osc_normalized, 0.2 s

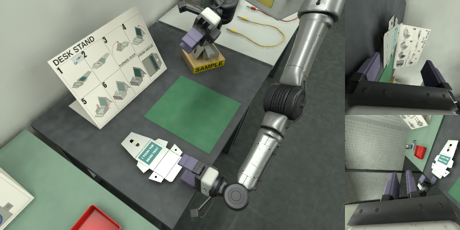R 500 150 350, 95 25 -21, -10 -41 -91, 19. L 644 360 68, 38 -92 -12, 5 -11 99, 94. Camera 842 590 779, -32 -49 -81, -83 55 0

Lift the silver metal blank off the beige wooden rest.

[0.000, 0.000, 0.000, 0.000, 0.000, 0.000, 0.60, 0.062, -0.148, -0.029, 0.003, 0.006, 0.000, -1.00]
